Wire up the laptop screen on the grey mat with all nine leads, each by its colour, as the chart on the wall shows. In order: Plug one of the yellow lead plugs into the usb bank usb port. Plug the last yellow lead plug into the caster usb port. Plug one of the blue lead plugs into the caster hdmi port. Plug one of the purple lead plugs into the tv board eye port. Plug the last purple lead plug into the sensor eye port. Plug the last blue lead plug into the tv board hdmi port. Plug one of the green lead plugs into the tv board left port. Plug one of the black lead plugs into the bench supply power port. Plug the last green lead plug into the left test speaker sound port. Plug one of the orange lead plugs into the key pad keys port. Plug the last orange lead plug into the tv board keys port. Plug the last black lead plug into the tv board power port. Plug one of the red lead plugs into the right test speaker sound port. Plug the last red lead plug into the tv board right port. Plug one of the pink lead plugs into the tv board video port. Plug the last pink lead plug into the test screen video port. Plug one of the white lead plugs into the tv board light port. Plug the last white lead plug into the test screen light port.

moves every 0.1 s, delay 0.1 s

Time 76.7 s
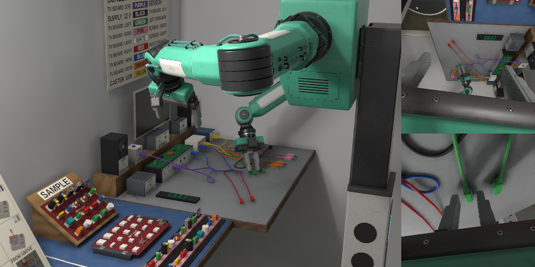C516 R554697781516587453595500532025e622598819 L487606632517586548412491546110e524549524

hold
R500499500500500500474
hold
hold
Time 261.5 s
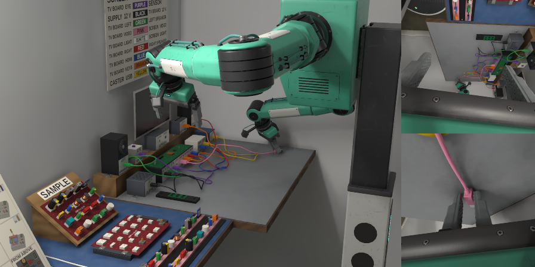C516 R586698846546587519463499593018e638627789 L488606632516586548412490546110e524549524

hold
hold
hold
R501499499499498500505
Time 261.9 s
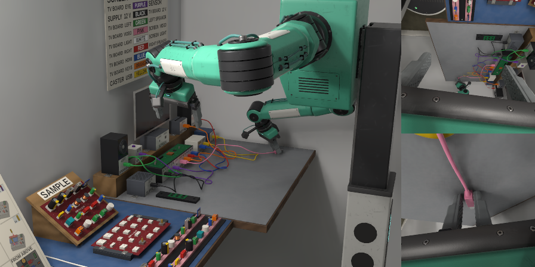C516 R586698846546587519463499593018e638627788 L488606632516586548412490546110e524549524

R501498499499496500500
R501494500500497500500
R501491500
R501490499
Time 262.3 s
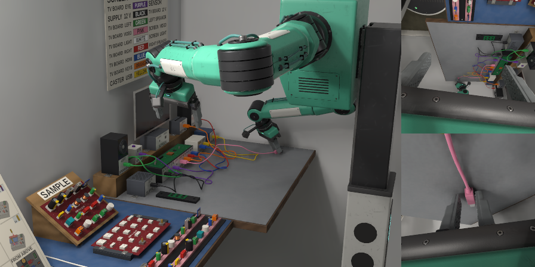C516 R586697846546587520459500591023e639626788 L488606632516586548412490546110e524549524

R501491499
R502494497
R503498495
R503501496
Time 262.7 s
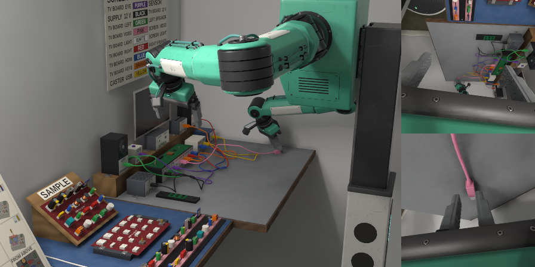C516 R587694845546587520459500591023e640625789 L488606632516586548412490546110e524549524

R502502499
R501503500
R500503500
hold
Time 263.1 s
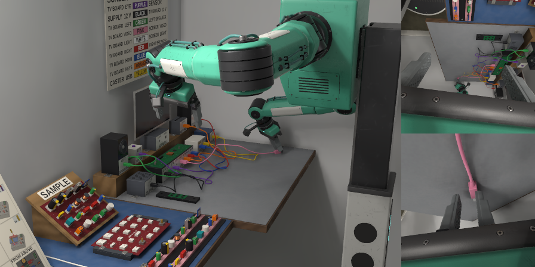C516 R587695844546587520459500591022e641626788 L488606632516586548412490546110e524549524

R501501499
hold
hold
R500502502
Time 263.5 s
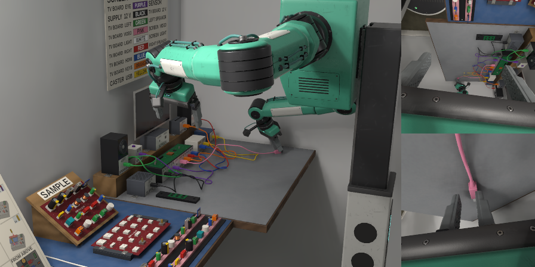C516 R587695844546586521459500591023e641626788 L488606632516586548412490546110e524549524

R499503504
R498503505499499501500
R499504505
R499504504
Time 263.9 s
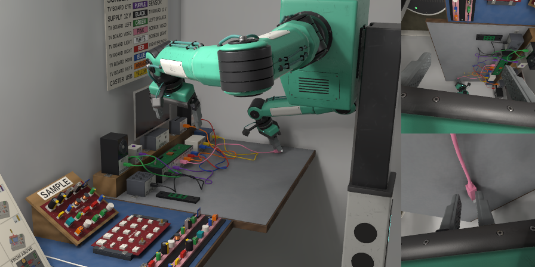C516 R586695846545587521459500591023e640626789 L488606632516586549412490546110e524549524

R500505502
R500504501
R500502502
R500502502
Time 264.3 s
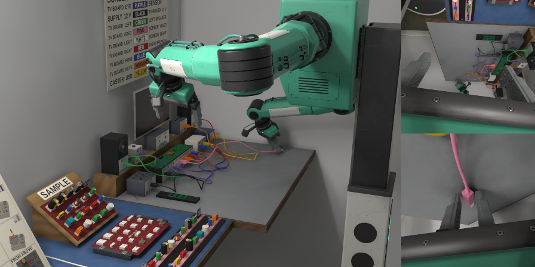C516 R586697847545587520459500591023e638626789 L488606633516586548412490546110e524549524

R500502502
R499503502
R499503502500500500494
R500502501
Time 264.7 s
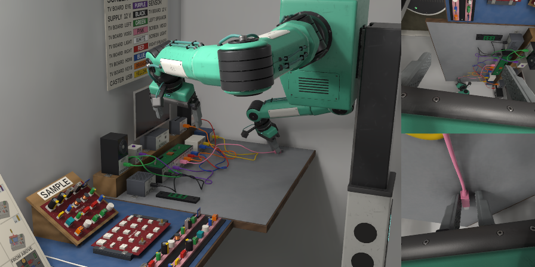C516 R585699848545587520459500591021e637626789 L488606632516586548412490546110e524549524

R501500501
R501500500
hold
hold
R502495499501502500503
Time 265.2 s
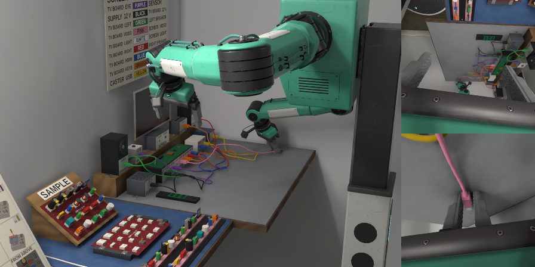C516 R585699848545587520459500591016e636626789 L488606632516586548412490546110e524549524

R502490498501503500500
R502488498502502500500
R502489498504501502500
R502494497509500504500e515498496
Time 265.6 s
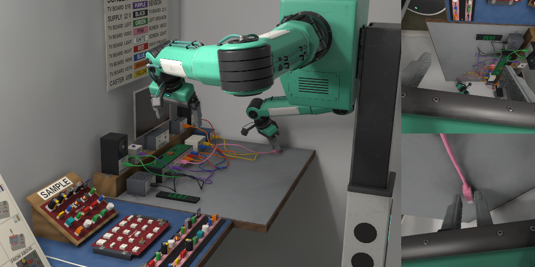C516 R586695848546586521461498592020e638626789 L488606632516586548412490546110e524549524

R502498496514500506500
R502500496517500507500
R502501496517500508500
R502502497516499508500
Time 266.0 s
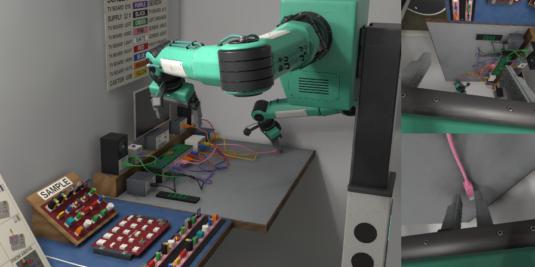C516 R586694846538584539463475589020e645626785 L488606632516586548412490546110e524549524

R502503498514500506500
R501503499509500504500
R500504499
R501503500500500500500
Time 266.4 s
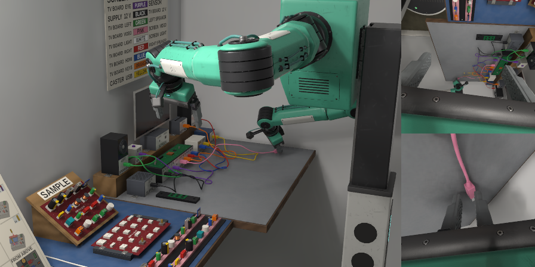C516 R586695846532578553465457583020e650627779 L488606632516586548412490546110e524549524

R501503500
hold
hold
hold
